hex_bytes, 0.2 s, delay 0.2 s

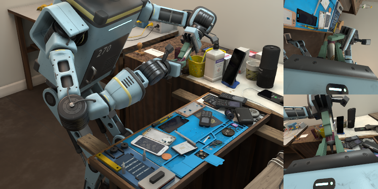R 153 531 1264, 57 16 80, 81 1 -58, 26. L 164 518 1280, -47 57 -67, -34 -82 -46, 22. Base. Camera 1535, 0 47 88, 100 0 0

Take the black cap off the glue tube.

800800800800800800A648078017F5800800800D9B800800800
